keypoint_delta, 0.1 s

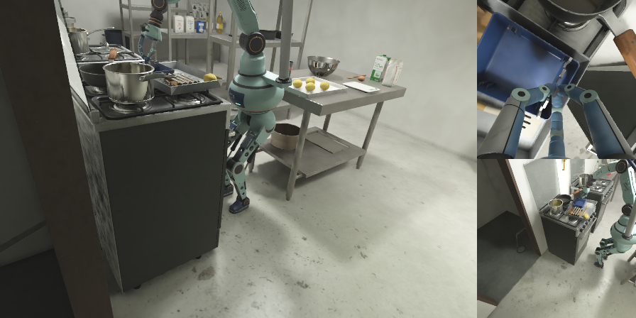R -417 311 1470, -22 93 -29, -71 5 70, 2, tips 0 -12 147, 6 5 146, -6 5 146. Base. Camera 1314, 5 49 87, 100 -10 0

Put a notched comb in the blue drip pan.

R500516500497499504504499498t500510495i491494495m509494495
